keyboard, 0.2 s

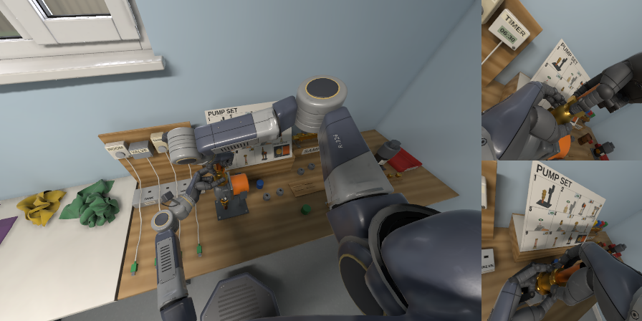R -80 455 361, -1 100 0, 51 1 86, 29, tips 16 23 124, 24 66 125, 6 68 126, -10 43 56, -22 41 51. L -77 494 357, 94 0 33, 33 1 -94, 29, tips 15 -26 124, 24 -70 125, 6 -71 125, -10 -43 56, -22 -42 51. Base. Head -14 49. Camera 789, 0 75 66, 100 0 0

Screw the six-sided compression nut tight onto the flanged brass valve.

R> d1 r1 s1 e24 x15 thumb 0 3 -1 index 0 -1 0 middle 0 -2 0 L> x15
